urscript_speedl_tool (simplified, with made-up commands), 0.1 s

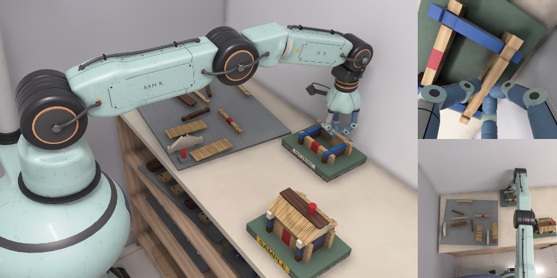R 366 757 983, 4 100 2, 85 -4 53, 7, tips 0 -16 147, 7 7 144, -5 7 144. Base. Camera 828, 0 63 78, 100 0 0

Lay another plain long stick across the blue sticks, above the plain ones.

speedl(in_tool([0.000, 0.000, 0.006, 0.00, 0.00, 0.00]), a=5)
rq_move(255)
set_thumb([0.000, -0.054, 0.029])
set_index([0.030, 0.035, 0.023])
set_middle([-0.031, 0.044, 0.027])
set_base([0.000, 0.000, 0.00])
